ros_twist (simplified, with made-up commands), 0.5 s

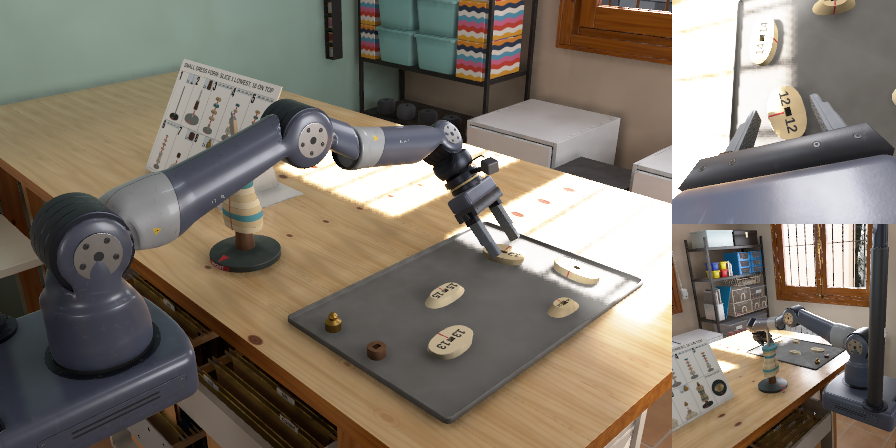R 775 -175 36, 14 -63 -77, -97 -23 1, 73. Base. Camera -228 -888 647, 58 69 -43, 76 -65 -3

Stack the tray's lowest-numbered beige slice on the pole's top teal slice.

twist: {linear: {x: 0.001, y: 0.001, z: -0.023}, angular: {x: 0.00, y: 0.00, z: 0.00}}
gripper: {position: 0.055}
cmd_vel: {linear: {x: 0.000, y: 0.000}, angular: {z: 0.000}}
